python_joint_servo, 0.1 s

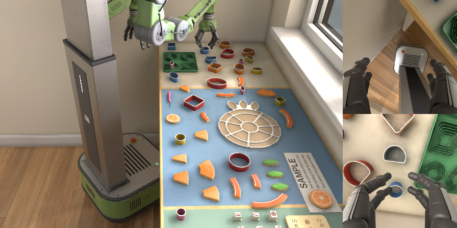R joints -16 -5 68 46 127 139 -14, 512 -68 68, 0 0 -100, -92 40 0, 35, tips 18 -25 147, 18 26 147, -18 25 146, -18 -26 146. L joints -4 -67 61 119 120 148 -139, 239 186 67, 0 0 -100, 11 -99 0, 126, tips 18 74 147, 18 -74 147, -18 -74 147, -18 74 147. Torso joints 685. Base. Camera -647 -1240 825, 50 63 -60, 79 -61 2
right.servo_j([-0.287, -0.091, 1.179, 0.805, 2.213, 2.431, -0.237])
right.gripper.move(0.035)
right.move_thumb(0.018, -0.025, 0.147)
right.move_index(0.018, 0.026, 0.147)
right.move_middle(-0.018, 0.025, 0.146)
right.move_ring(-0.018, -0.026, 0.146)
left.servo_j([-0.070, -1.176, 1.072, 2.069, 2.100, 2.578, -2.431])
left.gripper.move(0.126)
left.move_thumb(0.018, 0.074, 0.147)
left.move_index(0.018, -0.074, 0.147)
left.move_middle(-0.018, -0.074, 0.147)
left.move_ring(-0.018, 0.074, 0.147)
torso.move(0.685)
base.move(0.000, 0.000, 0.000)

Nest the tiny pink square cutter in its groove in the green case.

right.servo_j([-0.259, -0.074, 1.166, 0.785, 2.233, 2.403, -0.306])
right.gripper.move(0.036)
right.move_thumb(0.018, -0.026, 0.147)
left.servo_j([-0.070, -1.175, 1.074, 2.066, 2.099, 2.579, -2.431])
